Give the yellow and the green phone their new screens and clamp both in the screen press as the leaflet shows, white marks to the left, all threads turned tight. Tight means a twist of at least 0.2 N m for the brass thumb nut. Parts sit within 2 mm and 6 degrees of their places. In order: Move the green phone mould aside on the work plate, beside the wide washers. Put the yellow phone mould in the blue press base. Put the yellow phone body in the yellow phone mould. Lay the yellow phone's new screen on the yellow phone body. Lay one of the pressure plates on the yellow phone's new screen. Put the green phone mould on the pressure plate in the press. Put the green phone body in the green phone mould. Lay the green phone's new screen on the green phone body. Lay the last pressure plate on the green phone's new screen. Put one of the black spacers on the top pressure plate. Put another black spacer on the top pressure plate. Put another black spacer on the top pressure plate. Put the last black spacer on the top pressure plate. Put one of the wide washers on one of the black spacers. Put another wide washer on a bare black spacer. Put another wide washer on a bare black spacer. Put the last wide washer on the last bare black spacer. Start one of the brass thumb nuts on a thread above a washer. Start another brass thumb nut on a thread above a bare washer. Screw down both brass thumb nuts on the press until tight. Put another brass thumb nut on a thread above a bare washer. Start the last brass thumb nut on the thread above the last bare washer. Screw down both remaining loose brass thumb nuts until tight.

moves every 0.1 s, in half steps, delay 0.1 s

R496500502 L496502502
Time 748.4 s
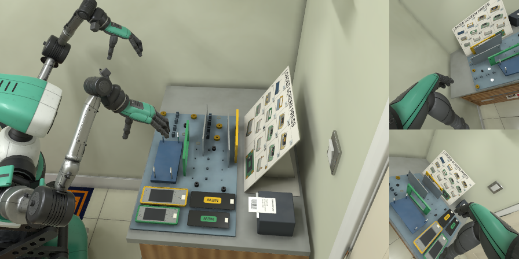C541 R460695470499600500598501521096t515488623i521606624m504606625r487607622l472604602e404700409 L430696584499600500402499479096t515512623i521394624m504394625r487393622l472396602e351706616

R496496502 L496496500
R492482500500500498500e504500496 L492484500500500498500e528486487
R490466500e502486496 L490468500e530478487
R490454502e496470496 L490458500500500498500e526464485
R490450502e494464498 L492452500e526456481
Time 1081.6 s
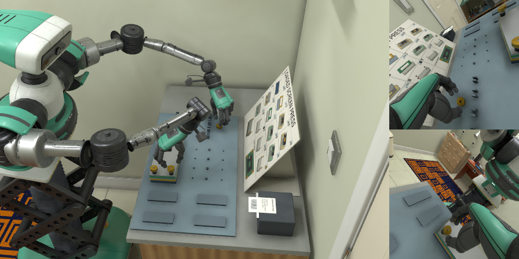C541 R476743487500600501403500475033t515523625i523570626m506570625r490540566l479539560e437683441 L520758559500600499451501587032t515477624i524430625m506429626r490460566l478461560e430691609

R494520500 L496518500
R492524500500500498500 L496522500
R492526498 L496524500
R494526496500500498500 L496520500500500500500
R496520498 L496516498
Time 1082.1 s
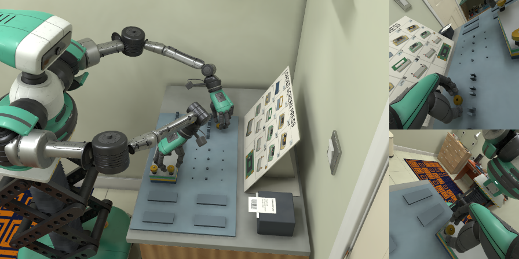C541 R475749487499600500403499474033t515523625i523570626m506570625r490540566l479539560e437686441 L520763559500600499451501587032t515477624i524430625m506429626r490460566l478461560e431693609

R496512500 L496512500
hold
hold
hold
Lt500496500i500505500m500506500
hold
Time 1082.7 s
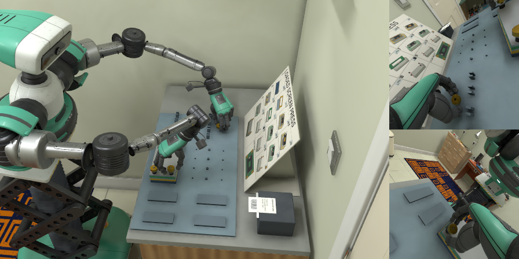C541 R475751487499600500403499474033t515523625i523570626m506570625r490540566l479539560e437687442 L520765559500600499451501587031t515476624i524431625m506430626r490460566l478461560e431695608

Lt500496500i500505500
Lt500496500i500505500m500506499
Lt500496500i500505500m500506499
Lt500501500i500505500m500503500
Lt500497499i500501499m500501499l501500499
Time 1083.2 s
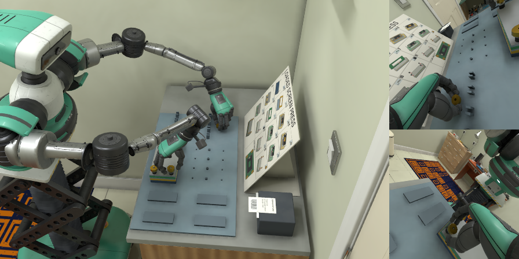C541 R475751487499600500403499474033t515523625i523570626m506570625r490540566l479539560e437687442 L520765559500600499451501587021t515473625i524437626m506437626r490460566l478461560e431695608

Lt500492498i499502499m500503498r500499498l501499498
Lt501487497i499504499m500505498r500500497l501500497
L496498500i499504499r500500497l501500497
L494488498500496500500i499506498r500500497l501500497
L492474496500488500500m500506498r500500497e508486492
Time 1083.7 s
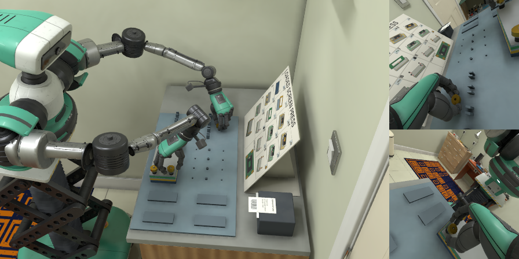C541 R475751487499600500403499474033t515523625i523570626m506570625r490540566l479539560e437687442 L520765559500600499451501587019t515471624i524437626m506437626r490460563l479461557e431695608

L486454494500470500500r500500497l500500498e494466508
L476440491500452498500t500491498i500504499r500500497l500500498
L466444487502442500500t500492498m499505498l500500498
L459456481500440500500t500490498r500499497l500499498
L453466479500440500500t501489497i499505499m500506498l500499498
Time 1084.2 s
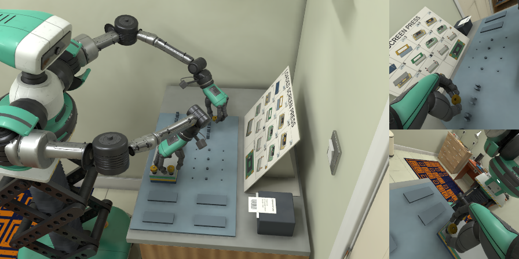C541 R475751487499600500403499474033t515523625i523570626m506570625r490540566l479539560e437687442 L515753557500600500423500563019t515472624i524438625m506437625r490460559l479460553e425684615

L451472477500440502500
L449476477500436502500r500499499l500499499e502494498
L445478475500432500500e514500490
Re503502522 L441480474500430500500r500498499l500499499e525492479
L439482472500430502500e539486465
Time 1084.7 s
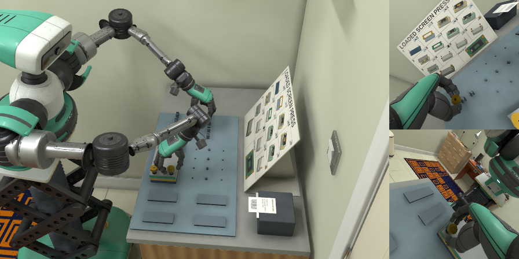C541 R475751487499600500403499474033t515523625i523570626m506570625r490540566l479539560e437687442 L502746551500600500401500511019t516471624i524438626m507437626r490459557l478459551e419679619

L439484472500430502500
L437490474502430502500
L437492472502430502500
L439492472502430502500e560478430
L439494472500430504500e558476422
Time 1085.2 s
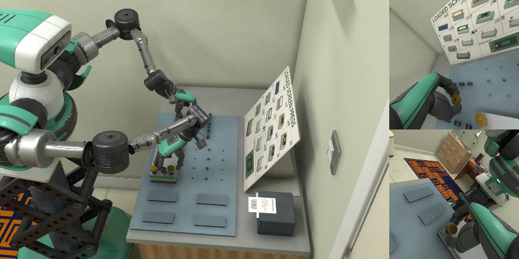C541 R475751487499600500403499474033t515523625i523570626m506570625r490540566l479539560e437686442 L487742544501600500414500449019t516471624i524438626m507437626r490457556l478458551e428676611

L439494472500428504500
L439496472500428504500e548492425
L441502474502430504500e542480421
L447502477502430504500e532464423
Re503510520 L451504479500430504500e522458427
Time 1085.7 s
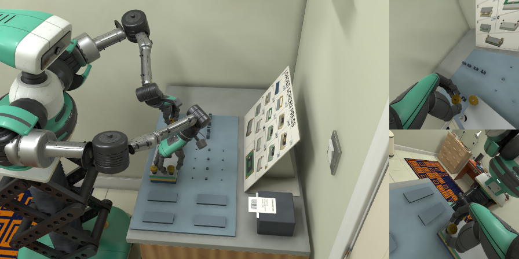C541 R475751487499600500403499474033t515523625i523570626m506570625r490540566l479539560e437686442 L472741537500600500462500408019t516471624i524438626m507437626r490457556l478458551e438670595

L459506481500436502500e516468436
L470508485500450504500e508464442
L482506492498466504500e496446442
L492502498498482502500e495460460
Le501490480
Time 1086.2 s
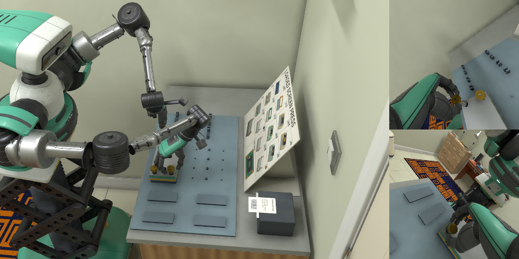C541 R475751487499600500403499474033t515523625i523570626m506570625r490540566l479539560e437686442 L465742534500600500506500400019t516471624i524438626m507437626r490457556l478458551e440657581

hold
hold
hold
hold
hold
L496506500
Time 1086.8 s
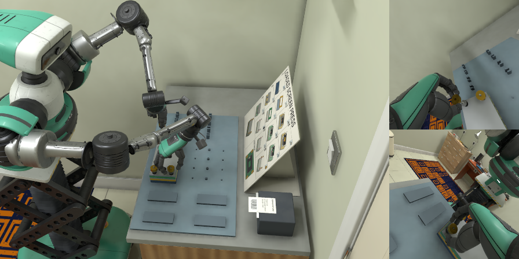C541 R475751487499600500403499474033t515523625i523570626m506570625r490540566l479539560e437686442 L465742534499600500507500400019t516471624i524438626m507437626r490457556l478458551e439654579

L496512500
L496518500
L496520500e509508478
L496520500e507502476
L496516500e507504476
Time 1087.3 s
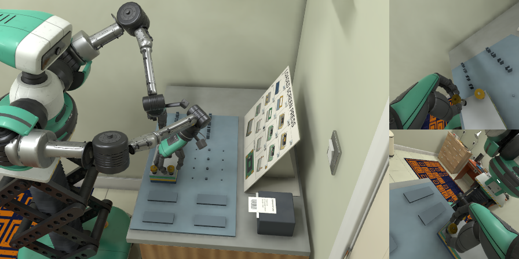C541 R475751487499600500403499474033t515523625i523570626m506570625r490540566l479539560e437686442 L465746534499600500507500400019t516471624i524438626m507437626r490457556l478458551e440655578

L496516500e507506478
L498518500e507506478
L498516500e507506478
L498512500e508508484
L498506500
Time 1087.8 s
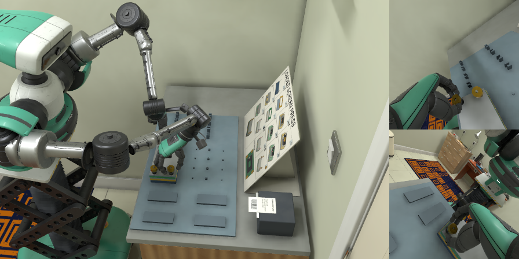C541 R475751487499600500403499474033t515523625i523570626m506570625r490540566l479539560e437686442 L464750534499600500507500400019t516471624i524438626m507437626r490457556l478458551e440654574

hold
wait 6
Rt500504500i500496500m500497500
Rt500506500i500494500m500495500
Rt500506500i500494500m500495500
R496500500500508500500t500505500i500494500m500495500 L496502500500508500500
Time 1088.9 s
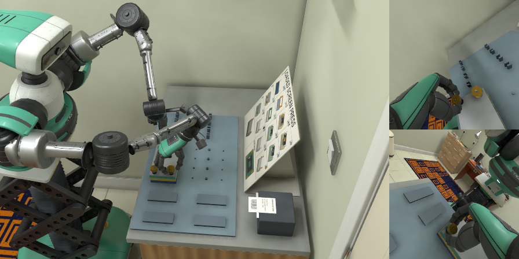C541 R475751487499600500403499474025t515527625i523566626m506567625r490540566l479539560e437686442 L464750534499600500507500400019t516471624i524438626m507437626r490457556l478458551e440654573

R494502498500544500500t500505500i500494500m500495500 L498502500498546500500
R494502498500586500500t500501499i500498499m500499499e495520468 L498502500496586502500e497510536
R496502498500606500500t501505498i499497498m500498498r500500499l500500499 L496502500498606502500e500544572
R496502498500610500500t502511497i499496498m500496498r500500497l501500497 L496502500498610500500e493558596
R496502500500612500500t502512497i499495498m499494498 L498502500498608498500e479550599
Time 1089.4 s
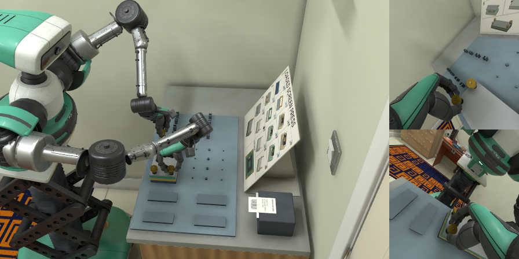C541 R475751487499600500403499525021t514528624i524563625m507565625r490540566l478539560e436688432 L464750534497600499456498410019t516471624i524438626m507437626r490457556l478458551e438656582

R496500500500612500500r500500497l501501497 L496502500498608498500e463552603
R496500498500612500500r500500497l501501497e460496421 L496502498498610498500e445572618
R496500500500612500500i499494499m500496499 L496502498496610498500e427586618
R496500500500612500500r500500497l500500498 L496502502496610498500
R496500500500608500500e463462455 L496502502498608498500
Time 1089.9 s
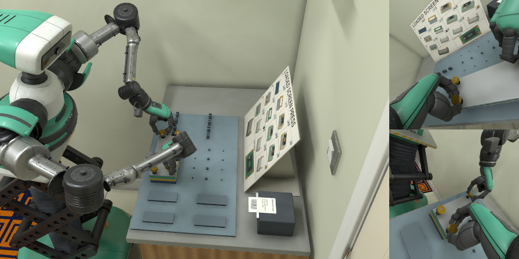C541 R475751487498600499471500596019t515530624i524563625m506564625r490540561l479540555e424686408 L464751534496600499401496489018t516471624i524438626m507437625r490457556l478458551e425672612

R496500500500592498500r500501497l500500498e477442481 L496502500498594498500
R496502500500576498500 L498502500496578500500t499490498
R496502500500570500500 L498502500496568500500
R496502500498566502500r500501498l500501499 L496502500498564498500
R496502500498560502500e509462524 L496502500498560498500
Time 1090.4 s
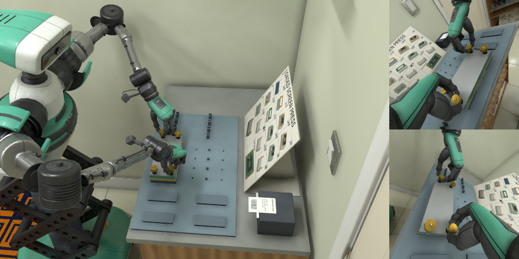C541 R475751487498600501549501587019t515530624i524563626m506564625r490541558l479540553e416670401 L464750534497600499424498565019t516472624i524438626m506438625r490457556l478458551e409678625

R496502500498558500500e512494516 L498502502500558500500e520508489
R496502500498562500500m500495498r499501499l500501499 L498502502500560500500e526520487
R496502500498570500500 L496502500500568500500e536524483
R498502500498580500500 L496502500498578500500e547526475
R498502500498588500500 L496502500498590500500t498489497i499506498
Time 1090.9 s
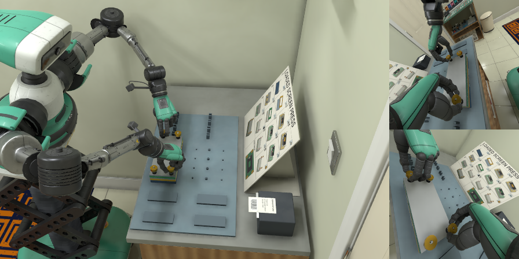C541 R474751487497600501588502547019t515530624i524563626m506565625r490542556l478542551e418665405 L464750534498600500471499596018t516471624i524438626m507438625r490457556l478458551e410682625

R498502500498598500500e550508567 L496502500498600500500
R498502500498608500500 L496502500498608500500
R498502500498612500500e553514593 L498502500498612500500e559510454
R498502500496612500500 L498502498500612500500e590508412
R498500500496610500500 L498502498502614500500
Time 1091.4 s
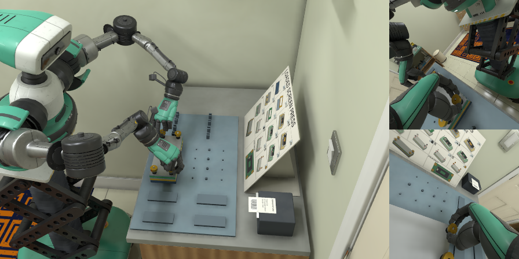C541 R475751487498600502591503458019t515530624i524563626m506564625r490542556l478542551e429666421 L464750534499600498557502582018t516471624i524438626m507437626r490457556l478458551e425686615

R498502498498610502500e532540579 L498502498502614500500e575498402
R498502498498610502500 L498502498500612500500e563490404
R498500498498594500500 L498500498502596500500
R496500498500552500500 L498500500502554500500
R496502500500516500500
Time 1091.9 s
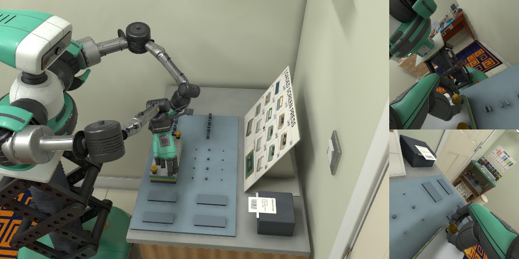C541 R475751487498600501516502401019t515530624i524563626m506564625r490542556l478542551e436674439 L464750534497600498600503499018t516471624i524438626m507437626r490457556l478458551e440684596

hold
hold
hold
hold
hold
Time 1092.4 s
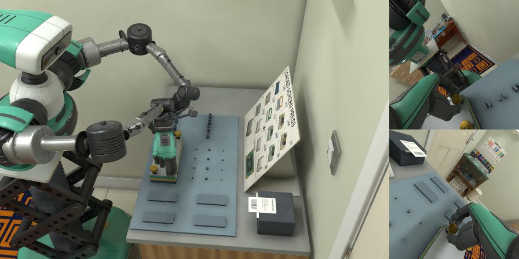C541 R475751487498600501509501400019t515530624i524563626m506564625r490542556l478542551e436675440 L464750534497600498600503491018t516470624i524437626m507437626r490457556l478458551e441684595

Rt501506498i499496499m500498499r500501500 Lt499494499i499504499m500504499
R496500498502492500500t500501500i500499500m500499500r500501500 L496502500502494498500t500499500i500501500m500501500
R496500498502456500500t500499500i500501500m500501500r500499500 L496502500502456498500t500501500i500499500m500499500e496504508
R496502500500414500500t500499500i500502500m500502500r500499500e489476466 L496502500504414498500t500501500i500498500m500498500
R496502500500394498500t499498500i500502500m500503500 L496502500502394498500t500502500i500498500m500498500
R496500500500390498500t500498500i500503500m500503500e476474435 L496502500500390500500t500502500i500498500m500498500
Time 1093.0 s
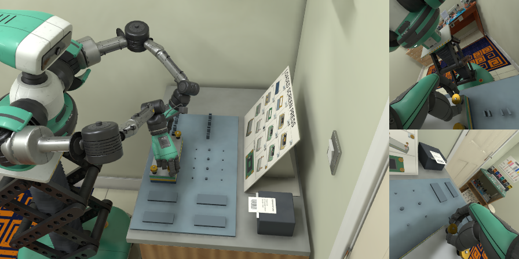C541 R475752487498600501558502418024t516527624i524565626m506566625r490542556l478542551e434670433 L465750534499600500591501541023t515473625i525435626m507435626r490457556l478458551e435684604

R496500500500390498500t500497500i500503500m500503500 L494500500500388500500t500504500i500495500m500495500r500501502l500501502e448504563
R496500500502390500500t500498500i500504500r500500503l500499503 L496500500500388500500i499496500r500501504l500501503
R496498498502390500500r500499503e460498415 L496500502500390500500r500503505l501502506
R496500498502392500500r500499507l501498506 L494502502500392498500t500500499m500500499r500501506l500500504
R496500498502400500500l500499503 L494502500500398498500t500499500l500500502
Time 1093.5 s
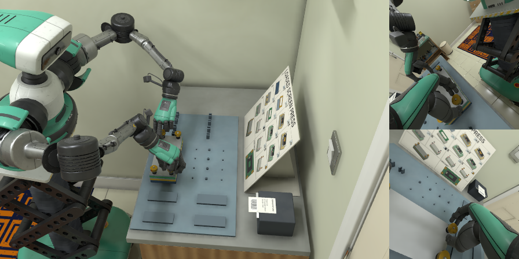C541 R474751487497600500600503496030t516525624i524569626m506569625r490541559l478541554e426666416 L464750534498600501523500597031t515476625i524431626m507430626r490460561l478460555e421684618

R496502498504408500500l500500503e469500457 L496502500500408498500r500499503l500500502e465494523
R498502498504420500500r500500502l500500502e480482483 L496502500500420498500r500500502
R500500498504432500500r500500502 L496500500500432500500r500500502
R498500498502440500500r500500502 L496502500500440500500l500500501
R498500498502444500500l501500501e506524496 L496502500500442500500l500500501
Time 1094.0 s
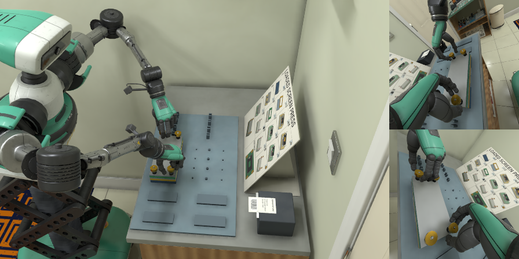C541 R474751487497600499572502569030t516525624i524569626m506569625r490540565l478540558e417662405 L464751534498600500445499584029t515475625i524431626m507431625r490460565l478460558e408683626

R500500500502444500500r500500501e507566480 L496502498500440500500e516502494
R498502500502438500500e511594478 L498502498502438500500l501501501
R496502496502434500500l500499501 L498500498502434498500e541494479
R494506498502428500500 L496504500502428500500
R500496500502414498500 L498498500500414500500
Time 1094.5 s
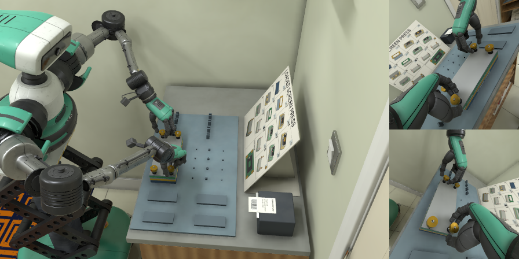C541 R475751487498600500523501597030t515525624i524570626m506569625r490540566l479539560e418678401 L464751534498600500408498539029t515475625i524431626m507431625r490459566l479461559e412683624

R496502500500400500500 L496504500502400500500
R496502500502392500500e560544578 L498504500502392500500e604492413
R498502500502388500500 L500502498504390500500
R498500502500388500500e561520610 L498502498504390500500
R496502502498388500500 L494502498504390502500e573500398
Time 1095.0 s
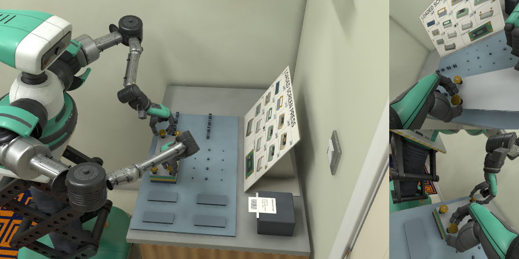C541 R475751486499600501440499580030t515525624i524570626m506569625r490540566l478539560e427687412 L465751534499600499411498455029t515475625i524431626m507431625r491459566l479461559e430682609

R496500500498388500500 L494502500502390502500e557470400
R496500500498396500500 L496500500502396502500e542452409
R496500500498424500500 L496500500502422502500e524458435
R496500500498450498500 L496498500502450502500e513472458
R496500498498462498500 L496500500502464502500e509480468
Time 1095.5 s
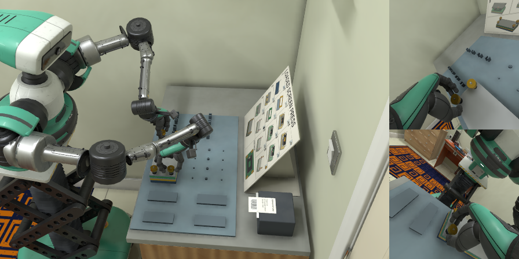C541 R475751487498600502400498508030t515525624i524570626m506569625r490540566l478539560e436688434 L464751534499600499475499403029t515475625i524431626m507431625r491459566l479461559e442675589

R496502498498466498500 L496502498502466502500e509482466
R496502500498466498500e503508534 L494502496500468504500e500428438
R498500498498466498500 L496500498500468502500e484378408
R496500498498476500500 L500496502500474498500e480404417
L500494502500486498500
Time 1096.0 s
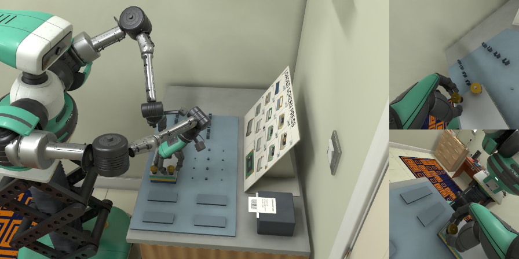C541 R475751487499600501403499475030t515525624i524570626m506569625r490540566l478539560e437687441 L464751534499600500507500400029t515475625i524431626m507431625r491459566l479461559e440653572

L498500502
hold
R496502500
hold
hold
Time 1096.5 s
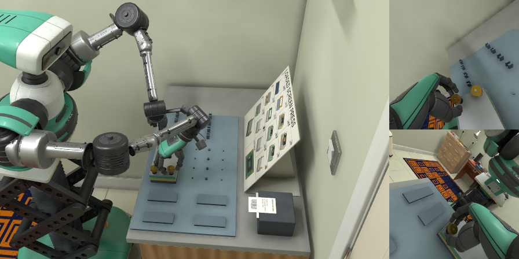C541 R475751487499600500403499475030t515525624i524570626m506569625r490540566l478539560e437687441 L464751534498600500509500400029t515475625i524431626m507431625r491459566l479461559e439652571

R494502498500498500500
R496502498
hold
hold
Ri500498499 Lt500499500i500502500
R494500498500500498500t500505500i500493499m500495500 Lt500494500i500507500m500505501
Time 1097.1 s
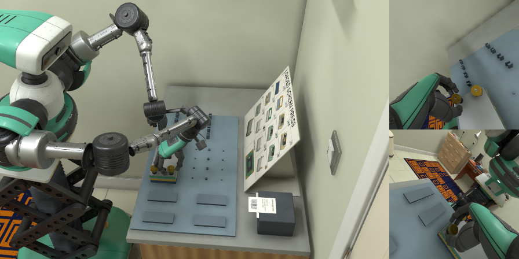C541 R475752487499600500403499474030t515525624i524569626m506569625r490540566l478539560e437687441 L464751534498600500509500400029t515475625i524431626m507431625r491459566l479461559e440652571

Ri500494500 Lm500505501
Rm500495500 Lt500495500i500507500m500505500
R496502500500508500500t500499500i500496500m500495500 L496500498500508500500i500502499m500504499
R494502500500546500500i500494500m501500500e500512500 L496500498500546500500t500496498i499505498
R494502498500586500500 L496502498498586500500t500491497i499507498m499505498r500500498l500499498e499508526
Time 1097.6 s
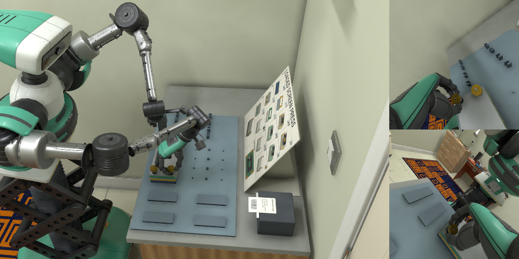C541 R475752487499600500401499487022t515526625i524561626m506564626r490540566l478539560e437687439 L464751534498600500495500400020t516471625i524435626m507436626r491459566l479461559e439651572

R496500496500606500500t500505499i499499499m500498499 L496502498498606500500t500488497i499509498m499506498r500500497l501500497e502538572
R496502498500612500500t500509498i499498498m499495498r500500498l501501498 L496502498498610500500t500489497e501568600
R496502500500612500500t501513497i499497498m499492498r500500497l501500497 L498502500498610498500m500506497r499500497l501500498e485564608
R496500500500612498500i499495498l501501497 L498502498498610498500t501491497r499500497l500500498e467562615
R498500500500612498500t500509498r500500497l501500497 L496502498498612498500l500500498e447570619
